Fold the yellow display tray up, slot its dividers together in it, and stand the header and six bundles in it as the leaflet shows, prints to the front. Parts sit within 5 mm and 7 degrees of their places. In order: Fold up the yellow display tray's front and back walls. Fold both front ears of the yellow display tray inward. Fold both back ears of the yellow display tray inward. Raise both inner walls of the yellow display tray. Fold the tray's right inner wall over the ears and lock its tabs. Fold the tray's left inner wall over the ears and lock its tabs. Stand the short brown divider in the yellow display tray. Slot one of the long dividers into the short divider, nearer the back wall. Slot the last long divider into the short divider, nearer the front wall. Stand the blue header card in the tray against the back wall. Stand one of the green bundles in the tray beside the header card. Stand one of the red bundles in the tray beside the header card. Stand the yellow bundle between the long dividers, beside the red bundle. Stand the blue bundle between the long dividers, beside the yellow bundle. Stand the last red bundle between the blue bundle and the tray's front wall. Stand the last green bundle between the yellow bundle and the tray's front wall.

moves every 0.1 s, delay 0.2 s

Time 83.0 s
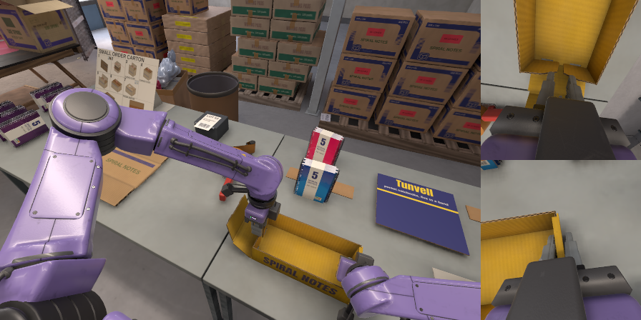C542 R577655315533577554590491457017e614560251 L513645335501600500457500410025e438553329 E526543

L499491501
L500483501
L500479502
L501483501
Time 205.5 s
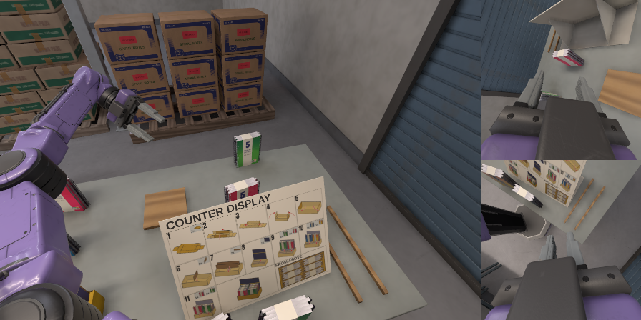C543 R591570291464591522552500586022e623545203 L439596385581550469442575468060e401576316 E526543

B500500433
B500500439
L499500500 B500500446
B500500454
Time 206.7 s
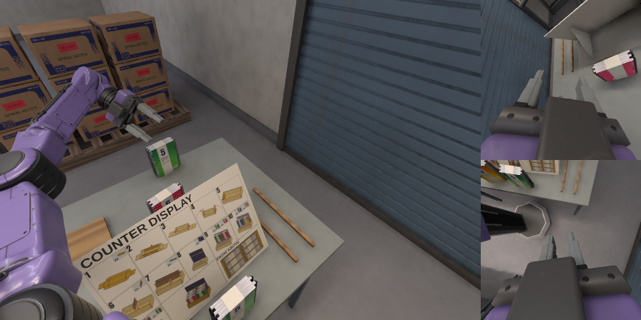C543 R591570291464591522552500586022e623545200 L438596384581550469442575468060e403576318 E526543

hold
L499501501499498501500
L493510506494488504500
L485521512488476507500
L477530517483466509500
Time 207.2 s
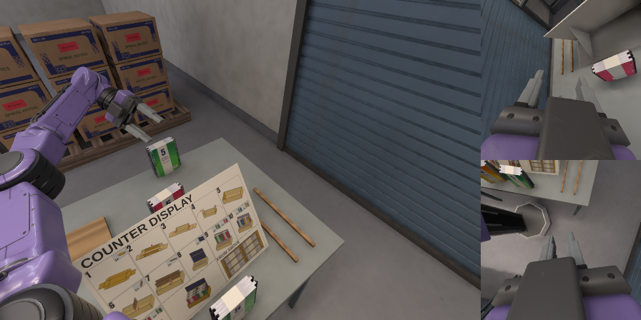C543 R591570292464591522552500586022e623545200 L438596384581550469442575468060e403576318 E526543

L473534521480461509500
L471535522479458507500
L471536523478456504500
L471535523479455501500
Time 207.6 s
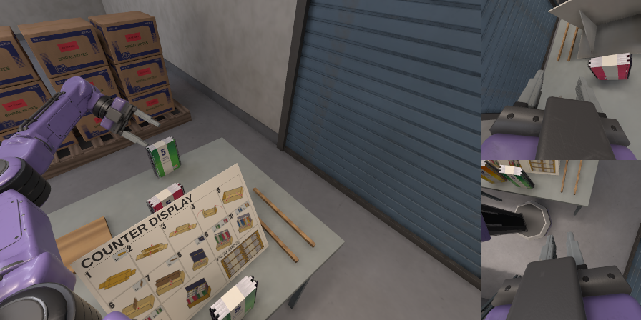C543 R591570292464591522552500586022e623545200 L432604389584553487451562439060e397578313 E526543

L470535523479455498500
L469535522480455496500
L469535522480456493500
L469534522481456490500
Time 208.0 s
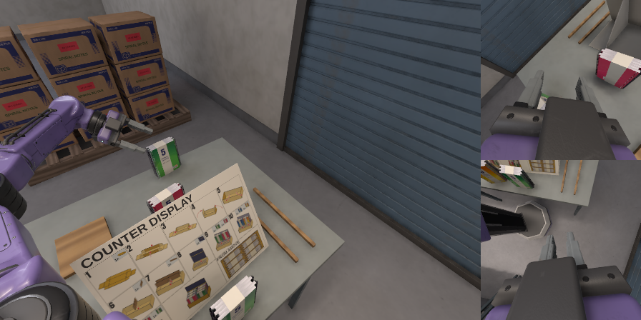C543 R591570292464591522552500586022e623545200 L423616396582555515488542410060e390579306 E526543

L469534522482456487500
L469533521483458485500
L471531519485462484500
L479521513490473488500
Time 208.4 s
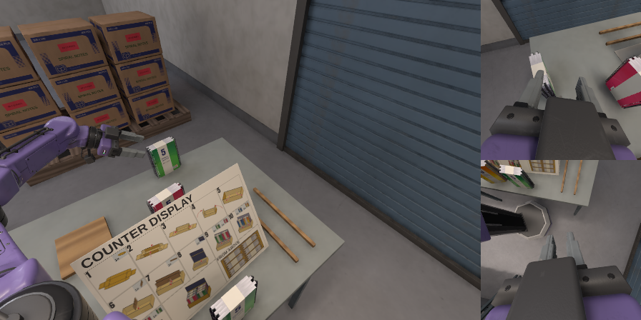C543 R591570292464591522552500586022e623545200 L413627404574554541537519409060e386580300 E526543

hold
hold
L499501500
hold
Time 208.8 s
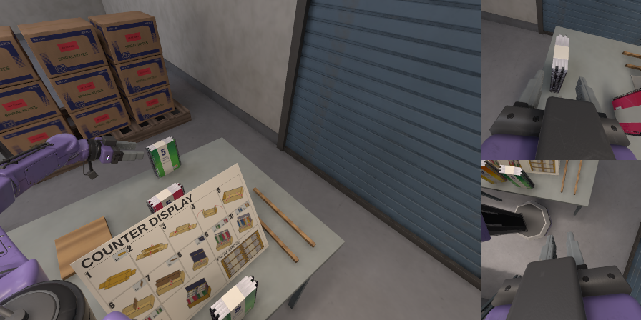C543 R591570292464591522552500586022e623545200 L405635408564550558567500426060e385581298 E526543

hold
L506505506
L513510512
L519514517500499500500
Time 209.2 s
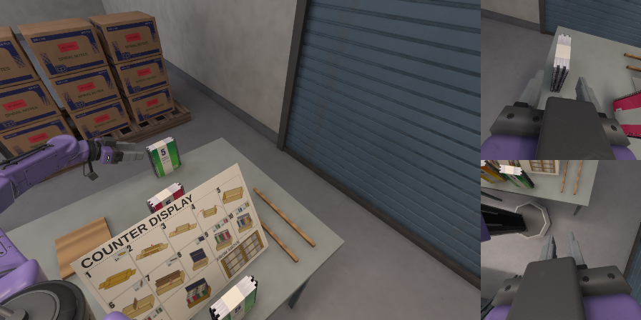C543 R591570292464591522552500586022e623545200 L405636409563550559568500427060e385581298 E526543

L520515519
L517513516
L513510512
L508506507
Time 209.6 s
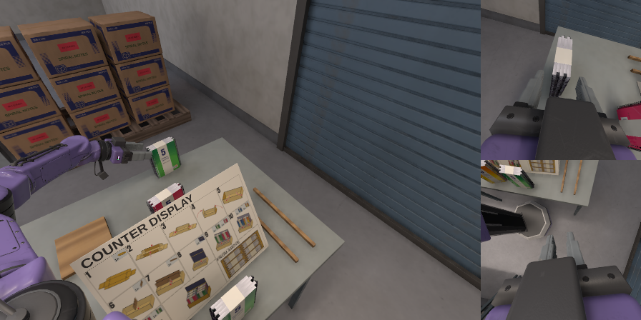C543 R591570292464591522552500586022e623545200 L410639413563550559568500427060e388582303 E526543

hold
L502501501
hold
hold
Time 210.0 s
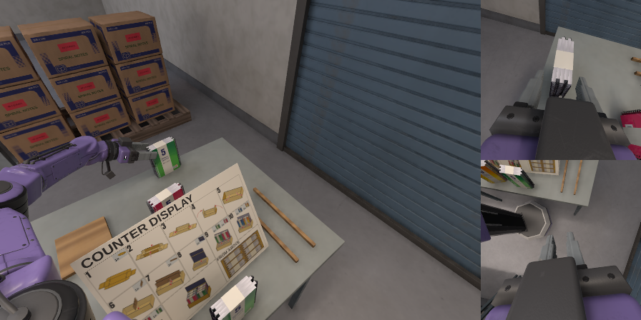C543 R591570292464591522552500586022e623545200 L413642416563550559569500427060e391584307 E526543

hold
L500500500501500500460
L500500500501500500460
L500500500500500500460
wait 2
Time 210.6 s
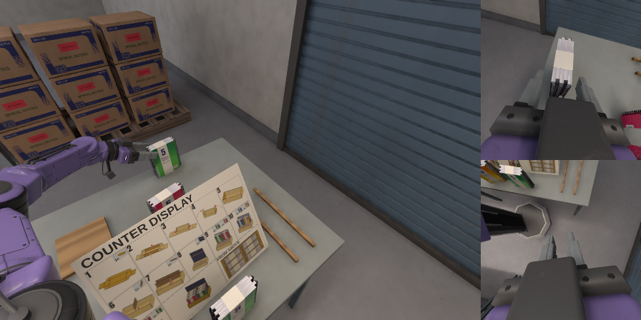C543 R591570292464591522552500586022e623545200 L413642416563550560569500427060e391584307 E526543

L500500500500500500460
L500500500500500500490
L500500500500500500490
L500500500500500500490
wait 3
L500498500
L500488500
L501475498500501500500
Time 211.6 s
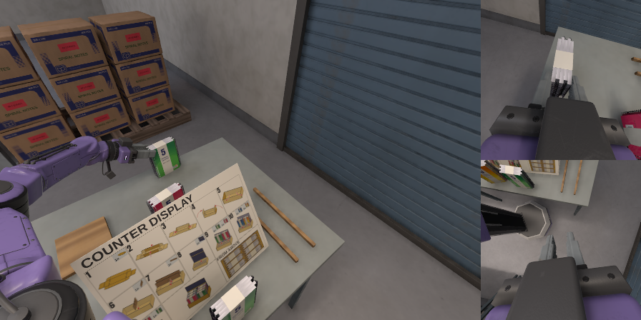C543 R591570292464591522552500586022e623545200 L413642416563550559569500427034e391584307 E526543

L508460492500506501500
L515450484500512503500
L522444478500518505500
L525441474500521505500
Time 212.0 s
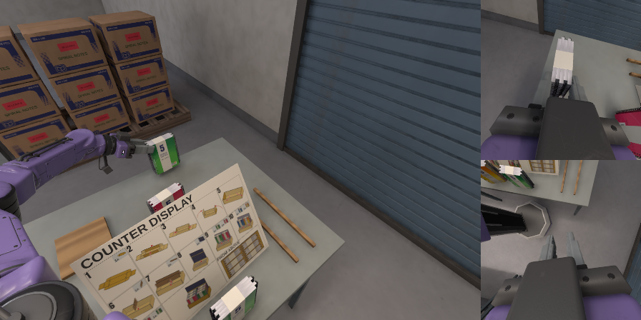C543 R591570292464591522552500586022e623545200 L415635415564552557566500425034e390582304 E526543

L528440473500523505500
L528440471500523504500
L528439471500524504500
L528439471500524503500
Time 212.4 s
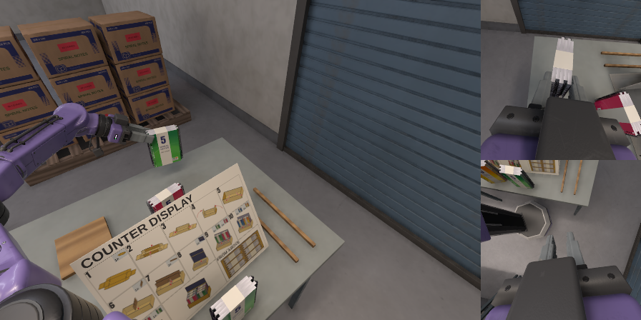C543 R591570292464591522552500586022e623545200 L421618408571556542550502413034e387578301 E526543

L529438471500524502500
L529438471501524501500e511491515
L528438471501525500500e515490518
L527438470501525500500e518489520
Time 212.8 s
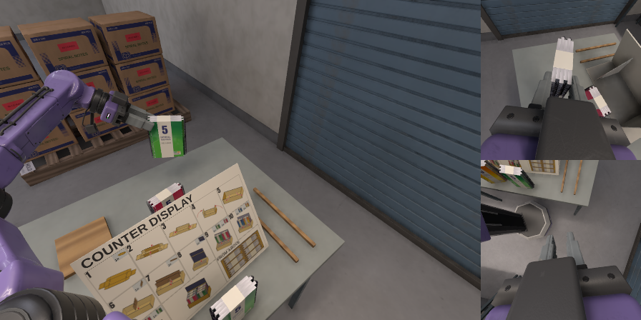C543 R591570292464591522552500586022e623545200 L432596397577561519522503402034e388575303 E526543

L527438470501525499500
L527439471501524498500
L526442473501523497500
L523448476501520497500
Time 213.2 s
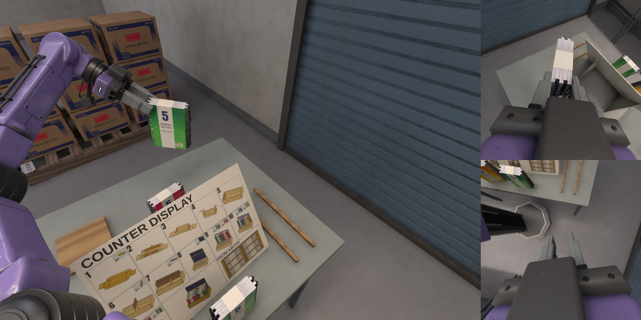C543 R591570292464591522552500586022e623545200 L440576388579561497494503400034e394571309 E526543

L516464483501514497500
hold
L503492497
hold
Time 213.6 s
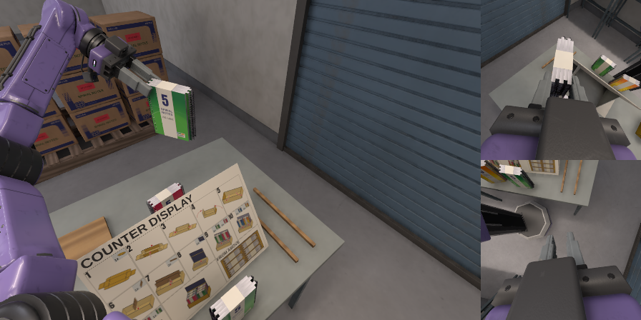C543 R591570292464591522552500586022e622545200 L447561381578560481473505404034e401565315 E526543

hold
hold
hold
hold
L502499498
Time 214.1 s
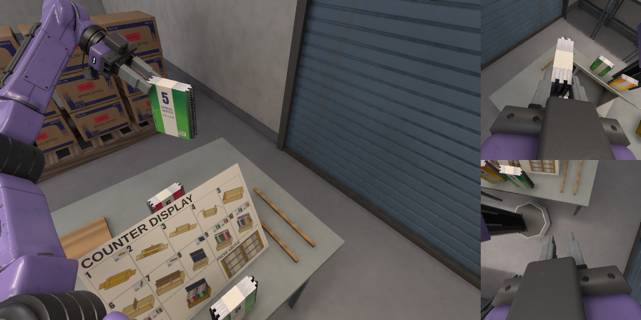C543 R591570292464591522552500586022e623545200 L448560380578559480472505404034e402564315 E526543

L502499498499500499500
hold
hold
hold
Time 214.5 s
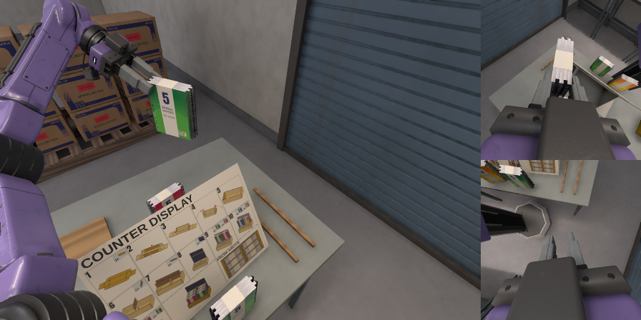C543 R591570292464591522552500586022e623545200 L448560380578559480472505404034e402564315 E526543

B500500501
B500500506
B500500513
B500500522
L498499500 B500500530
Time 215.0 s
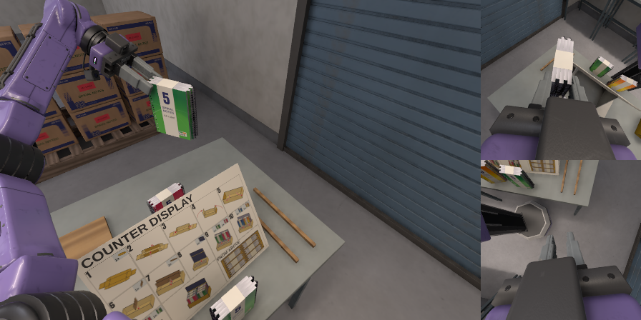C543 R591570292464591522552500586022e623545200 L448560380579558480472504404034e401564315 E526543

B500500537
R499500500 L498499499 B500500544
R499500500 B500500550
B500500557
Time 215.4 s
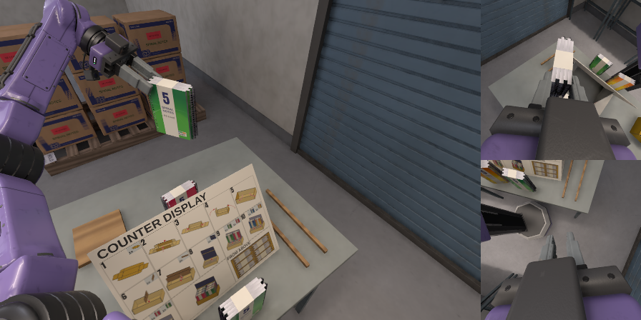C543 R591570292464591522552500586022e623545200 L448560380579558480472504404034e401564315 E526543

R499499500 B500500562
B500500568
L498499499 B500500572
R499500500 B500500577
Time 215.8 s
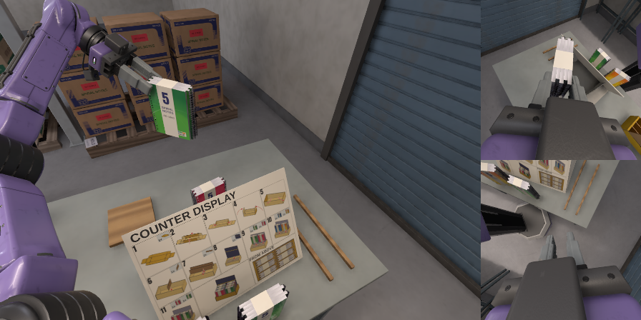C543 R591570292464591522552500586022e623545203 L448560380579558480472504404034e399564313 E526543

B500500580
B500500583
B500500585
B500500587
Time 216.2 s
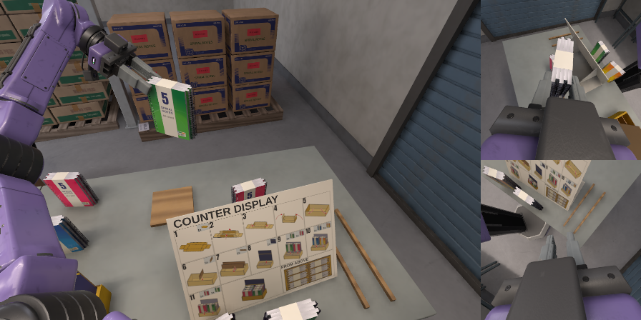C543 R590570292464591522552500586022e622544200 L447560380579558480472504404034e401564315 E526543

B500500587
B500500587
B500500587
B500500586
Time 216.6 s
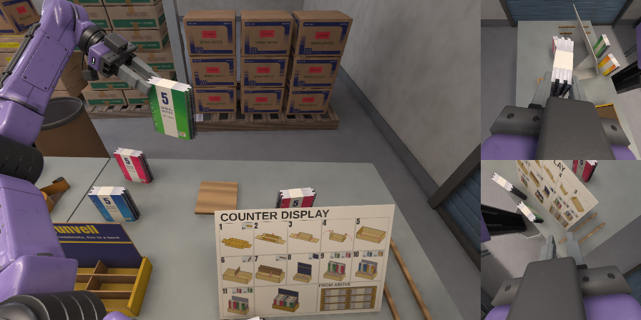C543 R590570292464591521552500586022e622544200 L447560380579558480472504404034e401564315 E526543

B500500583
B500500580
B500500577
B500500573
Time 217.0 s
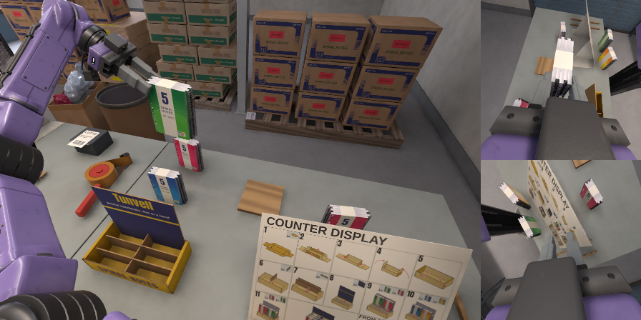C543 R590570292464591521552500586022e623544200 L447560380579558480472504404034e401564315 E526543

B500500568
B500500563
B500500557
R501500499 B500500551
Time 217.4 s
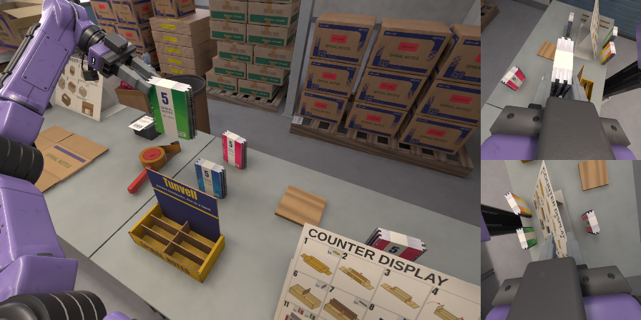C543 R590570292464591521552500586022e623544200 L447560380579558480472504404034e401564315 E526543

L502498500 B500500544
B500500537
R501500498 B500500530
L502499499 B500500523
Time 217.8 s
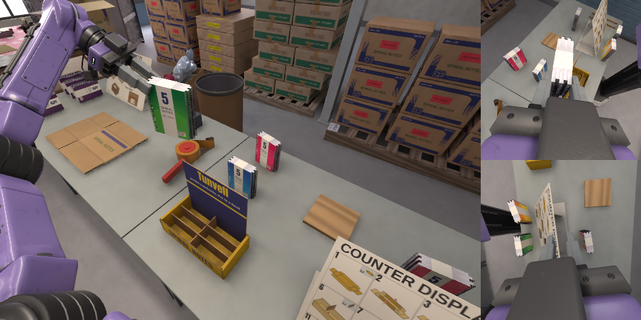C543 R591570292464591521552500586022e623544200 L448560380579558480472504404034e401564315 E526543

B500500515
R502499498 L502499499
hold
R502500499
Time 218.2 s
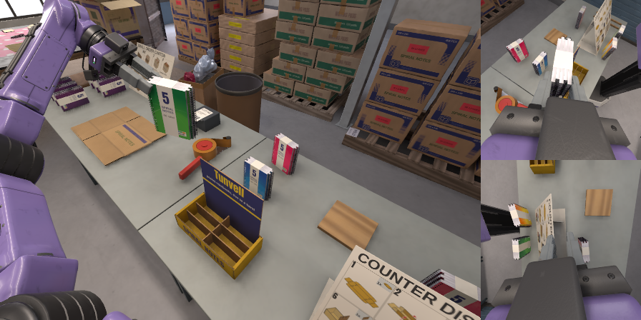C543 R591570292464591522552500586022e623544200 L448560380579558480472504404034e402564315 E526543

hold
hold
hold
L500511487500503499500
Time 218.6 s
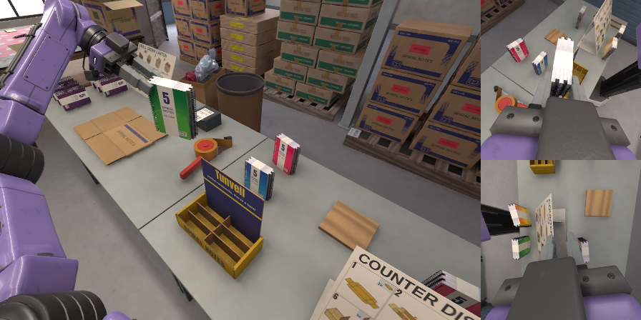C543 R591570292464591522552500586022e622545200 L448560380579558480472504404034e401564315 E526543

L500524474500506499500
L500538461500509498500
L499544455500510498500
L500548453499512497500
